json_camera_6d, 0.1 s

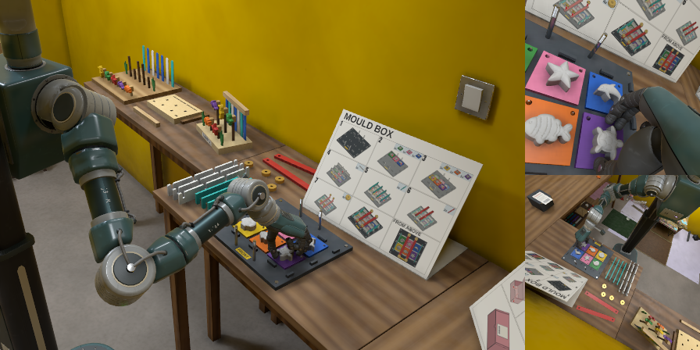R 59 187 1282, -2 86 51, 95 -15 29, 43, tips 15 18 124, 24 76 125, 6 76 125, -10 41 65, -22 39 59. Base. Camera 833, 2 -87 -50
{"arm": {"position": [0.059, 0.187, 1.282], "rotation": [-0.325, -0.483, 0.813, 0.946, -0.150, 0.288], "gripper": 0.043, "thumb": [0.015, 0.018, 0.124], "index": [0.024, 0.076, 0.125], "middle": [0.006, 0.076, 0.125], "ring": [-0.010, 0.041, 0.065], "little": [-0.022, 0.039, 0.059]}, "base": [0.000, 0.000, 0.000]}

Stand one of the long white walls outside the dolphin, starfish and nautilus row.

{"arm": {"position": [0.060, 0.174, 1.275], "rotation": [-0.325, -0.483, 0.813, 0.946, -0.150, 0.288], "gripper": 0.043, "thumb": [0.015, 0.018, 0.124], "index": [0.024, 0.076, 0.125], "middle": [0.007, 0.076, 0.125], "ring": [-0.010, 0.040, 0.066], "little": [-0.021, 0.040, 0.059]}, "base": [0.000, 0.000, 0.000]}
